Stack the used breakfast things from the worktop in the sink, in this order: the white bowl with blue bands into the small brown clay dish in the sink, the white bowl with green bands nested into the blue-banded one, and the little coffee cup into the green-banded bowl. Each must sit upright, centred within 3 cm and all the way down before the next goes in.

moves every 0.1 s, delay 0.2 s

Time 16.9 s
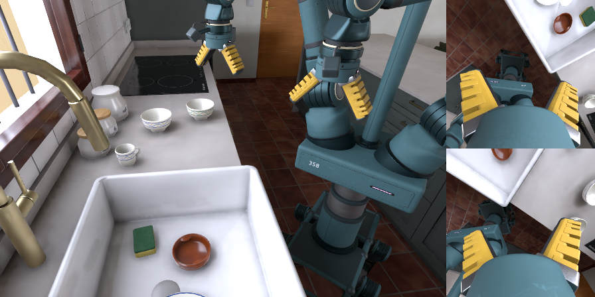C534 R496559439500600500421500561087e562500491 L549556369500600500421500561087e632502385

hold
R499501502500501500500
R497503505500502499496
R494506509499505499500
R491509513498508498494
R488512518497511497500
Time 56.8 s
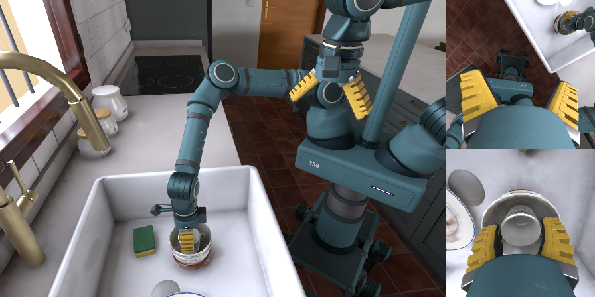C534 R474666381500600500492500600060e497570447 L549556369500600500421500561087e632502385

R500476500
R500469500
R500462500
R500457500
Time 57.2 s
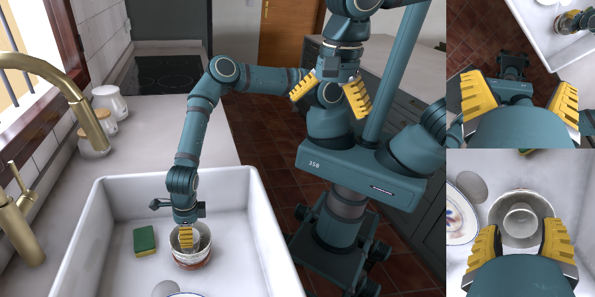C534 R474660381500600500492500600062e498566449 L549556369500600500421500561087e632502385

R500454500500500500507
R500452500
R499451500501500500517
R500454500
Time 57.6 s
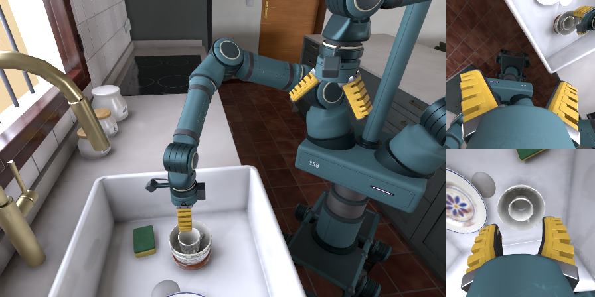C534 R474641381500600500492500600062e500555452 L549556369500600500421500561087e632502385

R500459499500500499506
R500466500
R500473500
R500482500
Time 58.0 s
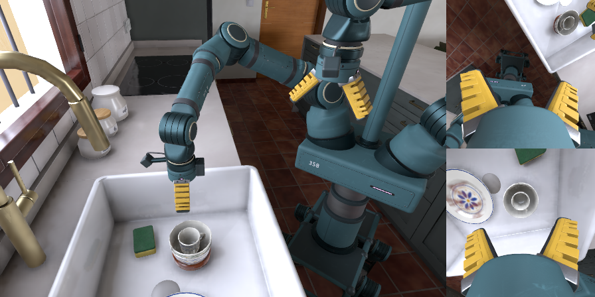C534 R474622381500600500492500600085e504545455 L549556369500600500421500561087e632502385

R500490500
R499495500
hold
hold
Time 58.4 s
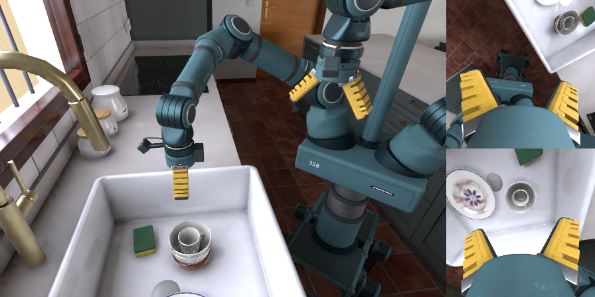C534 R474613382500600500492500600086e506541456 L549556369500600500421500561087e632502385

hold
hold
hold
hold
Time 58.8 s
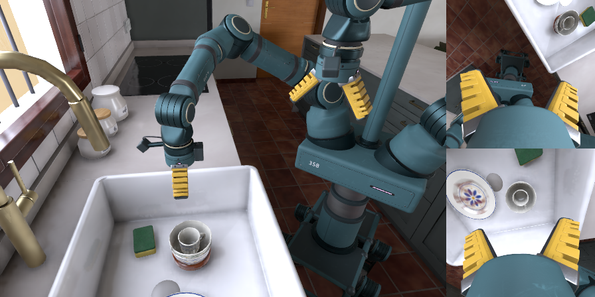C534 R474612382500600500492500600086e506541456 L549556369500600500421500561087e632502385

hold
hold
hold
hold
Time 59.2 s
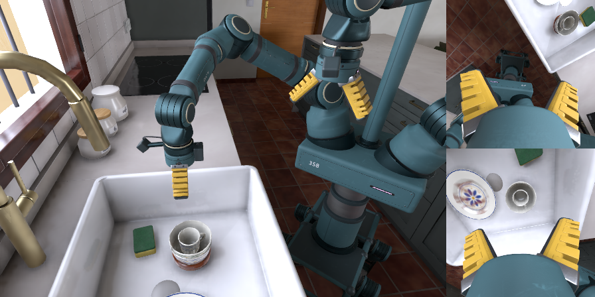C534 R474612382500600500492500600086e506541456 L549556369500600500421500561087e632502385

done
